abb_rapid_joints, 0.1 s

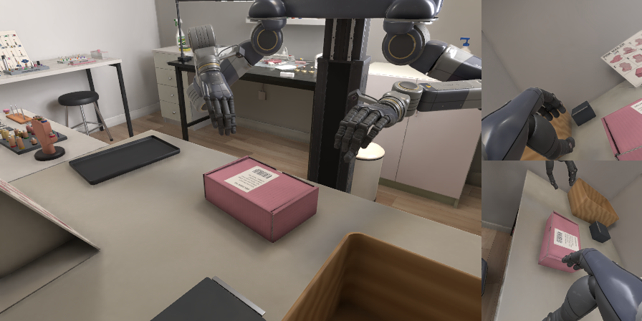R joints 59 52 -55 119 73 -101 -12, 392 -183 928, -2 -3 -100, 60 80 -4, 96, tips 15 -12 123, 22 106 124, 4 106 125, -13 106 122, -28 105 102. L joints 86 66 -113 132 -21 -37 84, 476 175 955, 69 -21 -69, -68 12 -72, 45, tips 15 -17 124, 21 -77 125, 4 -77 125, -12 -77 121, -27 -80 110. Torso joints 497. Base. Camera 1108 312 1242, -76 -47 -45, -52 86 -2
T_ROB_R: MoveAbsJ [59.5,51.8,-54.5,119.4,73.5,-100.6,-12.4], vmax, fine, tool0;
T_ROB_R: g_MoveTo 96.0;
T_ROB_R: Set_thumb [15.0,-11.8,122.6];
T_ROB_R: Set_index [21.6,105.7,124.2];
T_ROB_R: Set_middle [4.5,106.0,125.1];
T_ROB_R: Set_ring [-12.7,106.5,121.7];
T_ROB_R: Set_little [-28.1,104.8,102.0];
T_ROB_L: MoveAbsJ [86.3,66.3,-113.0,131.9,-21.4,-37.0,84.2], vmax, fine, tool0;
T_ROB_L: g_MoveTo 45.0;
T_ROB_L: Set_thumb [14.7,-16.8,124.2];
T_ROB_L: Set_index [21.2,-76.7,125.5];
T_ROB_L: Set_middle [3.7,-76.8,125.1];
T_ROB_L: Set_ring [-12.4,-77.2,121.5];
T_ROB_L: Set_little [-27.2,-79.8,109.6];
Set_torso [497.4];
Set_base [0.0,0.0,0.0];

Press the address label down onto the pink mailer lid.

Stop;
